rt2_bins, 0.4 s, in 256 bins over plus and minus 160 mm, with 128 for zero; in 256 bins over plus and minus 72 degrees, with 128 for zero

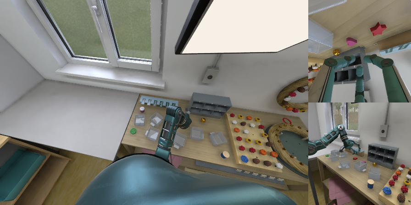R 394 -357 114, 45 -56 -70, 87 11 48, 25, tips 0 -22 152, 18 10 152, -18 10 152. Base. Camera 101 -25 765, 59 -21 -78, -33 -94 0

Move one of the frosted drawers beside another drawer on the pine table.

0 72 65 124 128 157 113 206 128 128 128 128 128 128 128 128 128 128 128 128
